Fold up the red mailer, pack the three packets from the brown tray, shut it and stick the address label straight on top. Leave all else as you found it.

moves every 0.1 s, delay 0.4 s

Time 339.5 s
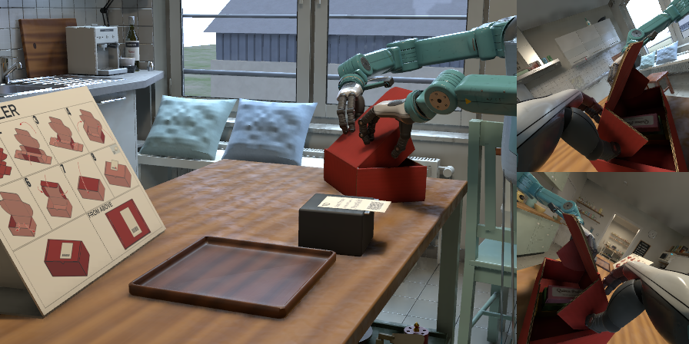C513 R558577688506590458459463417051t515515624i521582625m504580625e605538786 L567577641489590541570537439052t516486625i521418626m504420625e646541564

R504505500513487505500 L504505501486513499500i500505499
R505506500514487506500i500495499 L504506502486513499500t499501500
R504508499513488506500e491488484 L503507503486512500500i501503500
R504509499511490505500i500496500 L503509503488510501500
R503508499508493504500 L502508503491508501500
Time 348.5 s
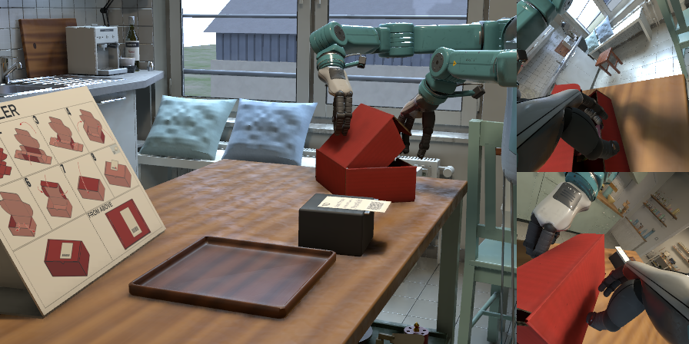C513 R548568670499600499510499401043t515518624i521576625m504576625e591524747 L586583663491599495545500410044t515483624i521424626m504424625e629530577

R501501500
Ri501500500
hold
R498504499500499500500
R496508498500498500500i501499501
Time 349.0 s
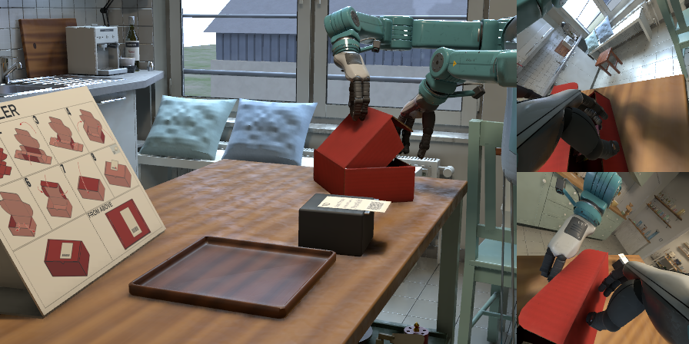C513 R556563671500600500511500401043t515518624i520576625m504576625e591521752 L587583663491599495545500410044t515483624i521424626m504424625e629530577

R494511498500497500500
R494512498501497500500i501500501
R497511499501498500500 L496499499500501500500
R502510501 L493499499500502501500
R505510502 L491498500500501501500m500499500
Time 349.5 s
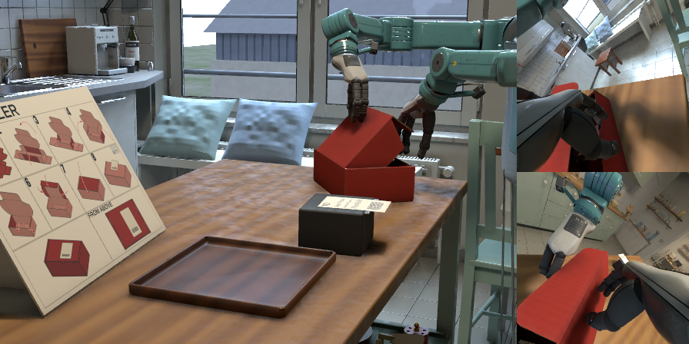C513 R554565670500600499513499401042t515518624i521575626m504576625e591523750 L587583663491599495544500410044t515483624i521424626m504424625e629530577

R506512502i502502500 L490497500500501501500e497495503
R507513502i503502500 L489496500500501502500
R506512501i503502500 L490496499500501502500
R505508501e500499503 L492497499500502501500
R505508501 L492497499500502501500m498498500
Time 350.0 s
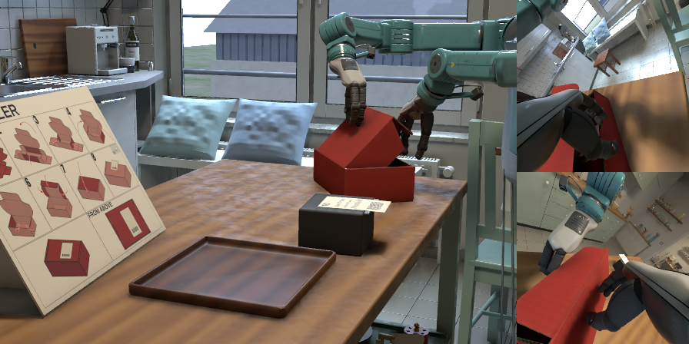C513 R554567670499600498514499401042t515518624i520575626m504576625e591524750 L585583663489599494541499409043t515483624i521424626m505425625e628530577

R504506501 L492499500500502502500
R504506501i500502500 L493499500500502502500
R504506501 L495499500499503503500
R504507501 L496499500498504505500
R504508501 L500499500498506507500
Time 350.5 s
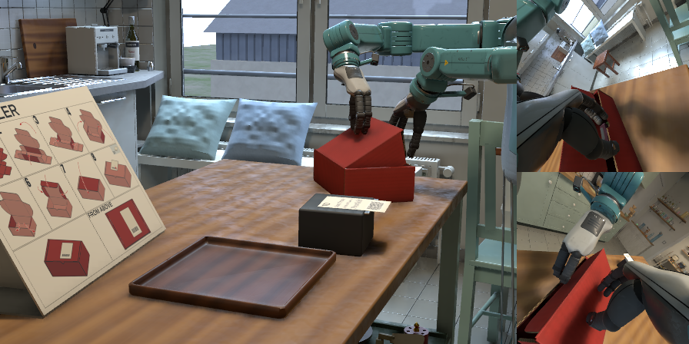C513 R557571671500600500515500401042t515518624i522575625m504576625e591525752 L581582662486599494537500407044t515483624i521424626m504424625e627529578

R504508500 L503499500498508508500m499498501
R504508500i500501501 L504500500498508508500
R504508501 L505500500498506506500
R503506501 L503500500499503504500m499500500
L501500500
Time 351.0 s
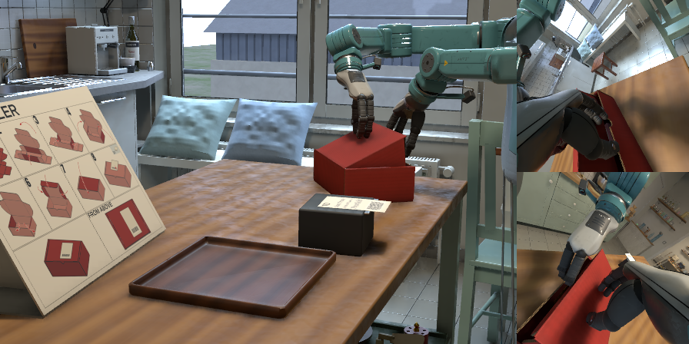C513 R558574671500600500514500401043t515518624i521576625m504576625e591526754 L580582662476597493528500404044t515483624i521424626m504423625e628529578

hold
hold
Ri501502500 L510494502501496498500m500501499
R501503500 L520488503501493497500
R503507501 L521481495502491497500
